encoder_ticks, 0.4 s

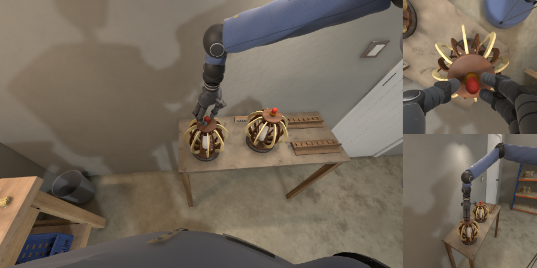R joints 107 16 -115 110 -62 7 50, 673 52 279, 2 6 -100, -68 73 3, 33, tips 0 -28 176, 15 28 178, -15 28 178. Torso joints 862. Base. Head 8 53. Camera 132 6 869, 60 8 -80, 14 -99 0
3262,2229,734,3300,1345,2124,2613,33,0,-28,176,15,28,178,-15,28,178,862,0,0,2048,2137,2648

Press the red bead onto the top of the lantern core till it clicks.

3266,2231,737,3301,1342,2128,2614,43,0,-34,176,15,33,178,-15,32,178,862,0,0,2048,2137,2648
